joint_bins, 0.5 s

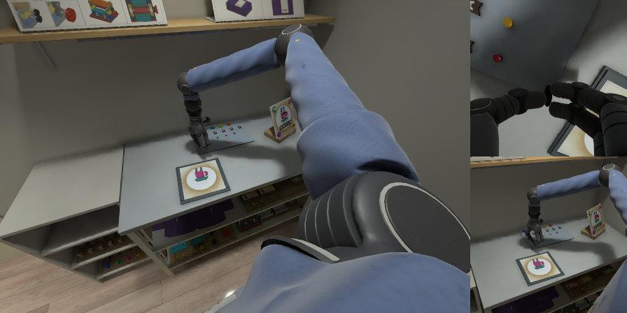R joints 105 47 -123 91 -68 10 -47, 815 -414 852, -1 0 -100, -100 -1 1, 4, tips 0 -15 159, 15 12 160, -15 12 160. Torso joints 673. Camera 119 -62 1493, 54 -48 -69, -66 -75 0

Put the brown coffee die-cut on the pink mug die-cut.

128 137 139 180 122 110 219 1 128 127 128 128 129 128 128 129 128 128
